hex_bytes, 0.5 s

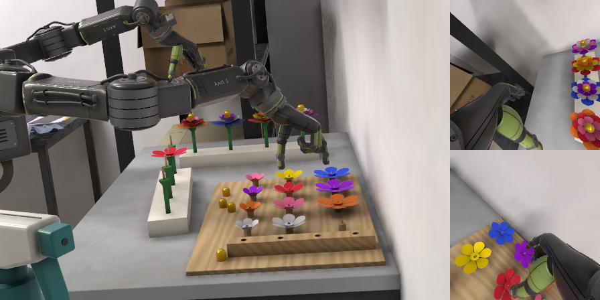R 135 394 1427, 0 100 0, 100 0 6, 57, tips 15 -2 124, 15 96 125, 7 43 75, -10 40 66, -21 40 59. L -133 247 1927, 0 100 0, -80 0 -60, 96, tips 15 12 123, 21 -106 124, 4 -106 125, -13 -107 122, -28 -104 102. Base. Camera 482, -2 24 97, 100 10 0

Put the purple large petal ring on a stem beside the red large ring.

70DABA8B881B7FB9CB67F800800800800800800800800800800800800800800800800800800800800800000800800800800800800800800800800800800800800800800800800
